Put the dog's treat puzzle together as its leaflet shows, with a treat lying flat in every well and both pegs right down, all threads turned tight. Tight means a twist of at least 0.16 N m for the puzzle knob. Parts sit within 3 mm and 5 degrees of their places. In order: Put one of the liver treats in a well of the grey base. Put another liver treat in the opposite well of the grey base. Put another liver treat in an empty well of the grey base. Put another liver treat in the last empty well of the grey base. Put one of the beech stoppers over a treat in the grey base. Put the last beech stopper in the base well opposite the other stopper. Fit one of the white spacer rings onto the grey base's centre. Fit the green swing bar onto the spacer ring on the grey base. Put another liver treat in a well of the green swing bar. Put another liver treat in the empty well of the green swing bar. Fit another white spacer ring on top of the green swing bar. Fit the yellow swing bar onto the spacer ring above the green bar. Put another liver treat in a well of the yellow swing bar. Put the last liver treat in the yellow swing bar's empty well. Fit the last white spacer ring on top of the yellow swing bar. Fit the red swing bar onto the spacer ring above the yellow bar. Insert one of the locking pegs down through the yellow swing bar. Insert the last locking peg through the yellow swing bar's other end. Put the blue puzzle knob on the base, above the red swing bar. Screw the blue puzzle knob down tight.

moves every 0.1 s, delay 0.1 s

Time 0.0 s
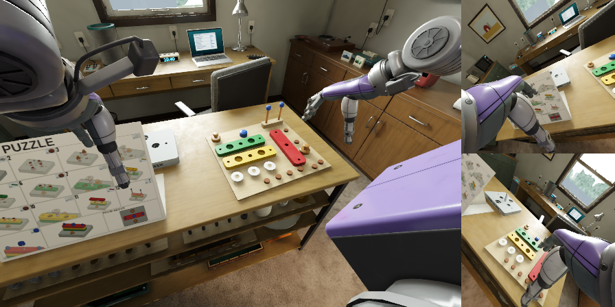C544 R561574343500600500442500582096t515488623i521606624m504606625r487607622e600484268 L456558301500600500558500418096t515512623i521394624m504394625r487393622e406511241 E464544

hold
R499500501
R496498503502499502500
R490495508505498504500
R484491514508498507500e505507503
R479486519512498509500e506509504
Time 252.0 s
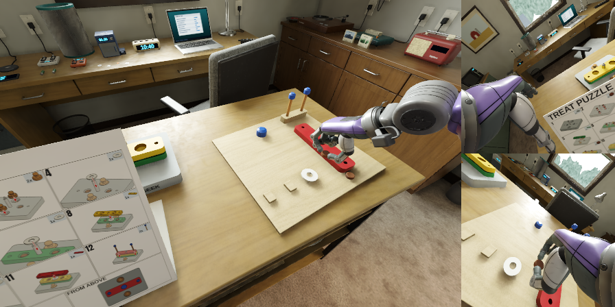C545 R559595336500600500445500584008t518530607i518562609m506544564r490543557e623530266 L374528258500600500546500411096t515512623i521394624m504394625r487393622e388525178 E473545

R447491502500494501500
R447491502500495500500
R446491502500495500500
R446491502501494500500
R447491502501494500500
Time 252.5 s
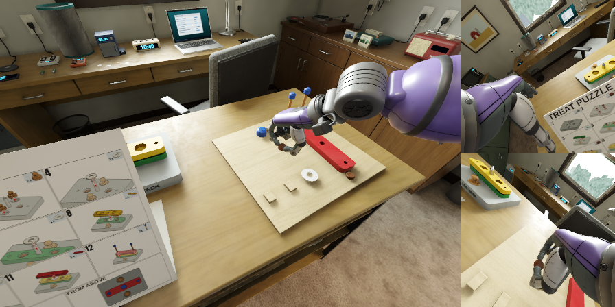C545 R527590337500600500436500577008t518530607i518562609m506544564r490543557e612536288 L374527258500600500546500411096t515512623i521394624m504394625r487393622e388525178 E473545

R447491502500494500500e465508540
R446491502500494501500
R446491502500494501500
R447492502500494500500
R447493502501494500500
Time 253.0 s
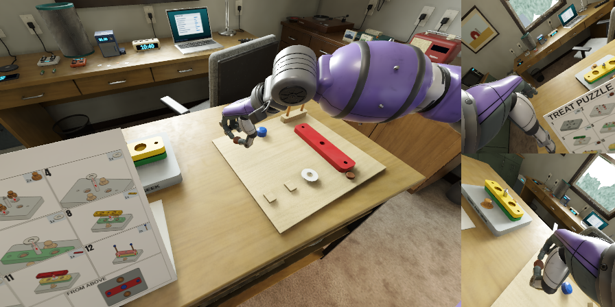C545 R501585339500600500428500570008t518530607i518562609m506544564r490543557e590540308 L374527258500600500546500411096t515512623i521394624m504394625r487393622e388525178 E473545

R446493502501494500500
R447493502500495500500e453500520
R446494502500495501500e449496517
R447496502501494501500
R446498502501494501500
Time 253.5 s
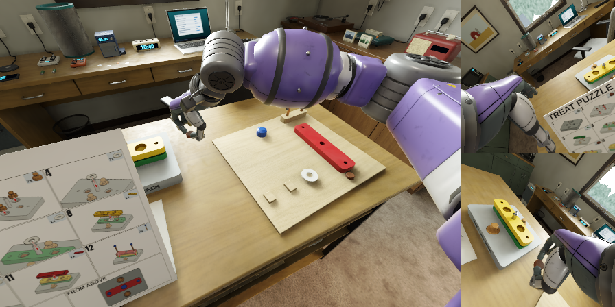C545 R472582340500600500422500562008t518530607i518562609m506544564r490543557e563541319 L374528258500600500546500411096t515512623i521394624m504394625r487393622e388525178 E473545

R446499503500494501500
R449503502500495500500
R456507502501495500500
R468513502501496501500
R481517502501497501500
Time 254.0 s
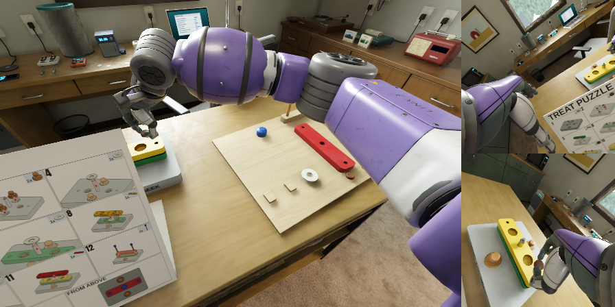C545 R445584341501600500415501553008t518530607i518562609m506544564r490543557e539543320 L374528258500600500546500411096t515512623i521394624m504394625r487393622e388525178 E473545

R491517502e493506498
R497514501e499504499
R500507500
hold
hold
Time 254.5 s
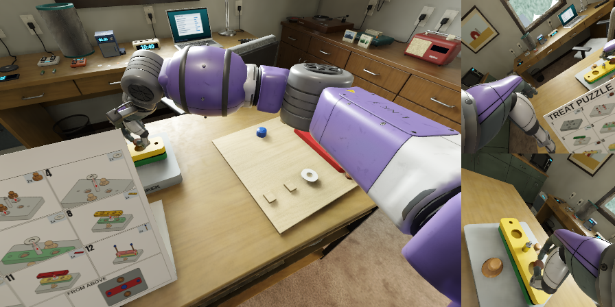C545 R441591341500600500414500552008t518530607i518562609m506544564r490543557e537545319 L374528258500600500546500411096t515512623i521394624m504394625r487393622e388525178 E473545

hold
hold
R500501500
hold
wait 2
R500505500t499505498i501492496
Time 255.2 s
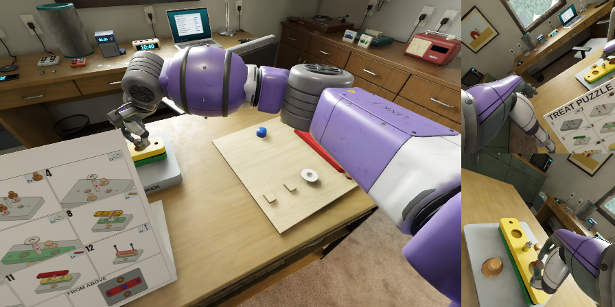C545 R441591341500600501415499552008t518530607i518562609m506544564r490543557e537545319 L374528258500600500546500411096t515512623i521394624m504394625r487393622e388525178 E473545

R500510500i502491495m500500499r500500499
R501511500t500505497m500501499
R501508500t500506497
R500505500
Ri500492496m500500499
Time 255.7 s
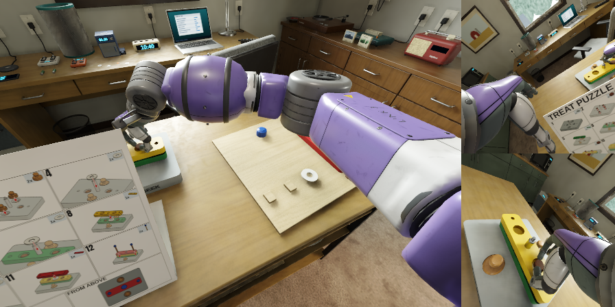C545 R441595341500600500415500552008t517530607i519562608m506545563r490543556e537547319 L374528258500600500546500411096t515512623i521394624m504394625r487393622e388525178 E473545

hold
hold
Rt500503498i501496498
R500501500t500500499i501500500m500500501
Rt500499500i501501500
